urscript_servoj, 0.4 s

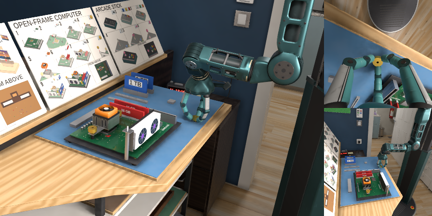R joints 26 -9 102 -40 -97 -88, 265 -167 32, 0 1 -100, 53 85 1, 20, tips 0 -19 152, 15 9 153, -16 9 152. Torso joints 825. Base. Camera 478 946 563, -8 -91 -41, -100 5 7
servoj([0.4535, -0.1495, 1.7832, -0.6936, -1.6907, -1.5285])
rq_move(220)
set_thumb([0.000, -0.019, 0.152])
set_index([0.015, 0.009, 0.153])
set_middle([-0.016, 0.009, 0.152])
set_torso([0.825])
set_base([0.000, 0.000, 0.0000])

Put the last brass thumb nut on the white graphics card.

servoj([0.4394, -0.1574, 1.9595, -0.6685, -1.8301, -1.4938])
rq_move(246)
set_thumb([0.000, -0.010, 0.148])
set_index([0.004, 0.001, 0.146])
set_middle([-0.007, 0.004, 0.148])
